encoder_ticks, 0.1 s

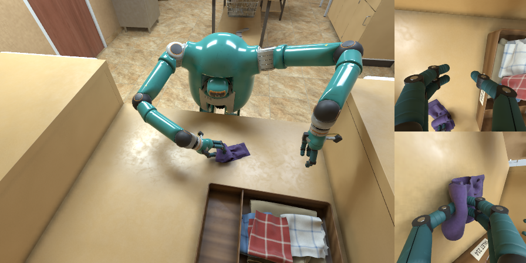R joints 81 38 -67 85 115 -61 -64, 438 69 33, -30 66 -69, -29 63 72, 12, tips 0 -14 144, 12 16 146, -12 15 146. L joints 129 90 -118 98 -75 74 27, 491 419 162, 13 7 -99, 99 -1 13, 39, tips 0 29 146, 12 -28 147, -12 -28 147. Torso joints 458. Base. Camera 1010 120 878, -62 -17 -77, -22 98 -5
2966,2480,1287,3016,3361,1350,1316,12,0,-14,144,12,16,146,-12,15,146,3517,3075,710,3162,1193,2886,2351,39,0,29,146,12,-28,147,-12,-28,147,458,0,0,2048

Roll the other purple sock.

2966,2479,1287,3015,3361,1349,1315,0,0,-4,141,12,8,143,-12,6,144,3516,3074,710,3162,1193,2886,2351,40,0,28,146,12,-28,147,-12,-27,147,458,0,0,2048
